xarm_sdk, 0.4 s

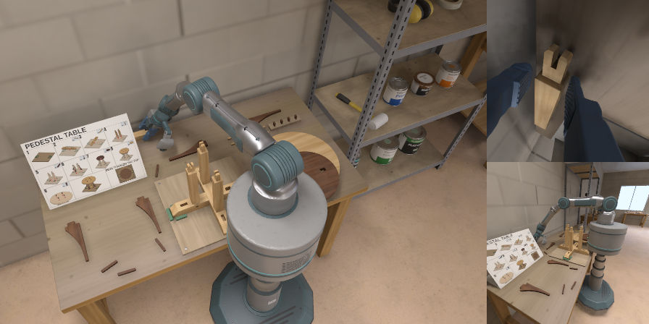R 753 275 762, 23 49 -84, -97 3 -25, 46. Base. Camera -608 450 2247, 55 -28 -79, -43 -90 2
arm.set_servo_cartesian([753.4, 275.1, 762.3, -163.3, 29.0, -83.6])
arm.set_gripper_position(438)
base.move(0.0, 0.0, 0.0)

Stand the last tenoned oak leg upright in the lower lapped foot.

arm.set_servo_cartesian([752.7, 275.3, 762.6, -163.2, 29.0, -83.7])
arm.set_gripper_position(268)
base.move(0.0, 0.1, 0.0)
